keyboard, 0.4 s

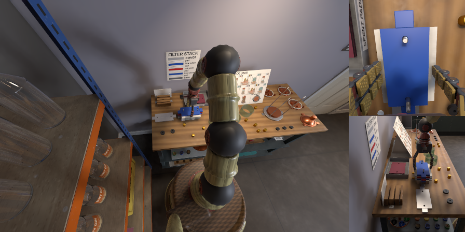R 132 841 616, 0 100 -1, 12 -1 -99, 95. Base. Camera 927, 0 83 55, 100 0 0

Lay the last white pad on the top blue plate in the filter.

> a1 r51 w1
